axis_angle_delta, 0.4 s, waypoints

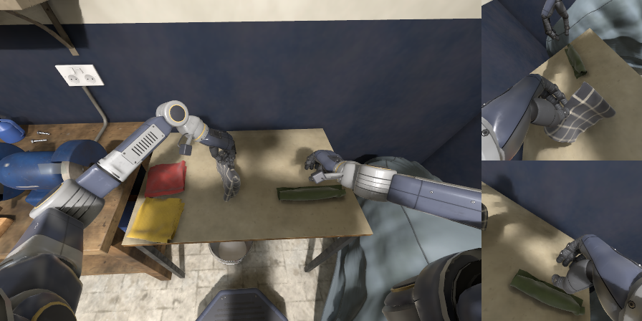R 477 -257 990, 22 13 -97, 97 0 22, 24, tips 15 27 125, 21 66 126, 4 67 125, -13 66 121, -27 69 109. L 535 26 994, 0 -6 -100, -9 99 -6, 0, tips 16 -40 124, 21 -57 124, 3 -53 127, -13 -50 121, -27 -51 109. Base. Head -3 50. Camera 111 -5 1504, 64 -3 -77, -5 -100 0

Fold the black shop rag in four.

right position: 0.0 0.0 0.0; gripper: 2.4; thumb: 0.0 0.0 -0.1; index: 0.0 0.1 0.0; middle: 0.0 0.1 0.0; little: 0.0 0.0 0.0
left position: 1.0 1.0 0.2; rotation: -0.20 -0.11 0.97 10.2; gripper: 0.0; thumb: 0.2 -2.0 -0.9; index: 0.0 0.8 -0.3; middle: 0.1 0.9 -0.4; ring: 0.0 0.0 0.0; little: 0.0 0.0 0.0
base: 0.0 0.0 0.0
